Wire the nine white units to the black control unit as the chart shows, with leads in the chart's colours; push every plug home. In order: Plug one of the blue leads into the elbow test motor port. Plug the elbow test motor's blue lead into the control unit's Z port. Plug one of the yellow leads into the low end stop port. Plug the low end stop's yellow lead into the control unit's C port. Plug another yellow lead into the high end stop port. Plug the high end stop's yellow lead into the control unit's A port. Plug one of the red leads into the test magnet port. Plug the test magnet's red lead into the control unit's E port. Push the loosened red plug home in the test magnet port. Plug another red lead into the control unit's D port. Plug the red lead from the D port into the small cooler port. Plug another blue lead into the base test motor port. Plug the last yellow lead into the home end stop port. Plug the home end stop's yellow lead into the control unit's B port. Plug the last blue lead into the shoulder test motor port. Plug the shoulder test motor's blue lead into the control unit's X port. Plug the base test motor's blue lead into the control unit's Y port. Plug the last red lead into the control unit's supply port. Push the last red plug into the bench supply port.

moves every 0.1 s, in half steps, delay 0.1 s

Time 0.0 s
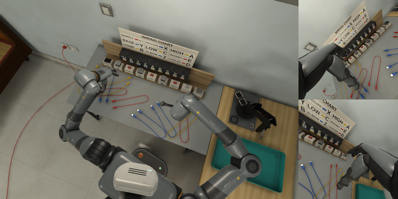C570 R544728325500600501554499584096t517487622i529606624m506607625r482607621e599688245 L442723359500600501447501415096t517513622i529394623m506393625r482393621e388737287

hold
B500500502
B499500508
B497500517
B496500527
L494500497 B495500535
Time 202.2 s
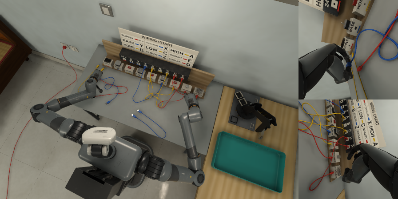C570 R573775347544584533459485590016t518523607i526569609m506544575r487540567e564768227 L396809415463583542441514420003t517469608i525444609m506455563r486458556e337741317

L554502505500564498500
L556502506498566498500
L557500508498566498500
L555500510500564498500
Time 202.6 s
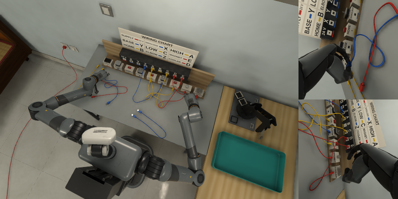C570 R573774347544584533459485590016t518523607i526569609m506544575r487540567e564768227 L409809416486583553411514456003t517469608i525444609m506455563r486458556e339735322

L555500510501564496500
L551498511501562496500e537478555
L547496510500558498500e537500555
L539506507498550500500
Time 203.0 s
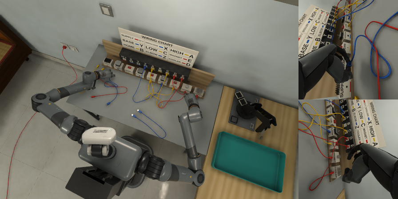C570 R573775347544584533460485590016t518523607i526569609m506544575r487540567e564768227 L421809418513583555401515500003t517469608i525444609m506455563r486458556e346731333

L527512507498534500500
L519516509498518500500
L513514517500508500500
L512516526
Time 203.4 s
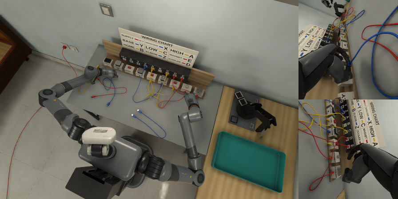C570 R573775347544584533459485590016t518523607i526569609m506544575r487540567e564768227 L427811420524583550404515522003t517469608i525444609m506455563r486458556e351736339

L514520537
L514518537
L512514526
L505506515
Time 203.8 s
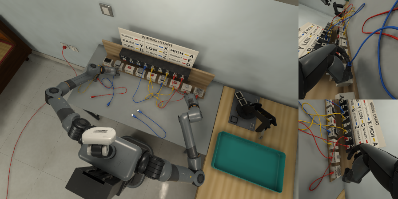C570 R573775347544584533459485590016t518523607i526569609m506544575r487540567e564768227 L430815427525583550404515522003t517469608i525444609m506455563r486458556e356741344

L501502504
hold
hold
hold
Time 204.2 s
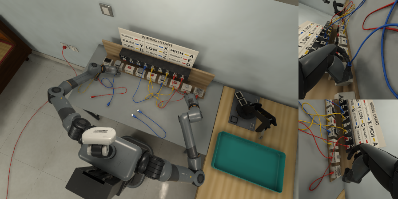C570 R573774347544584533459485590016t518523607i526569609m506544575r487540567e564768227 L431816428524583550404515522003t517469608i525444609m506455563r486458556e357741344

L500502502503498496500
L500506502505498495500
L502508502507498493500
L501508504507498493500
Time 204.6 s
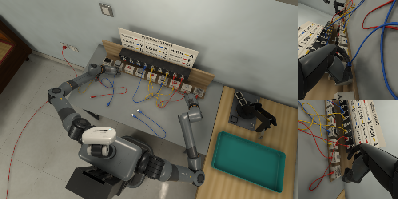C570 R573775347544584533459485590016t518523607i526569609m506544575r487540567e564768227 L431817429526581553404517522003t517469608i525444609m506455563r486458556e356744343

L503506507505498495500
L502500511
L504498511
L506500511502500498500
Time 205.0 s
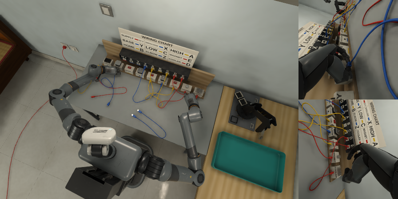C570 R573775347544584533459485590016t518523607i526569609m506544575r487540567e564768227 L431817431528579555404519521003t517469608i525444609m506455563r486458556e357746343

L504500511509500495500
L503500507515500495500
L501500504515500495500
L502498502513500496500
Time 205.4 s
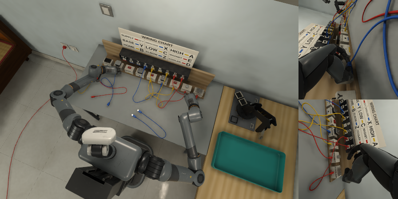C570 R573774347544584533459485590016t518523607i526569609m506544575r487540567e564768227 L432817432530574560405520523003t517469608i525444609m506455563r486458556e357749342

hold
hold
hold
L501498504
L503498507
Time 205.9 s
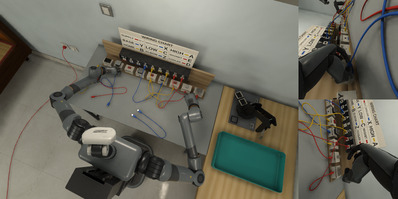C570 R573774347544584533459485590016t518523607i526569609m506544575r487540567e564768227 L432817432531571563405520524003t517469608i525444609m506455563r486458556e356751340

L504498511
L507498517
L507498519
L507498519
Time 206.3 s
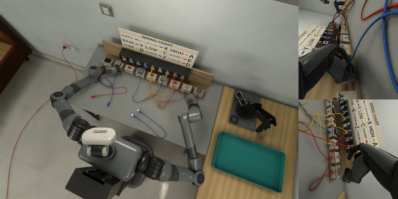C570 R572774347544584533459485590016t518523607i526569609m506544575r487540567e564768227 L433817433531571563405520524004t518469607i525444609m506455563r486458556e358751341

R502502502 L507498517
hold
L506498513
hold
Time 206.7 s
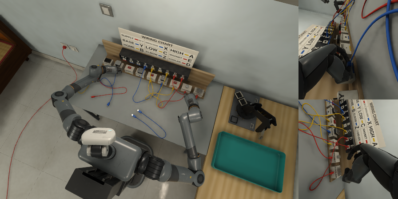C570 R572774347544584533459485590016t518523607i526569609m506544575r487540567e564768227 L433817434531571563405520524004t518469607i525444609m506455563r486458556e358752342

hold
L503498507t501491496i499509495
L500498500t500499500i500501500
L500498498t500501500i500499500
L498498498
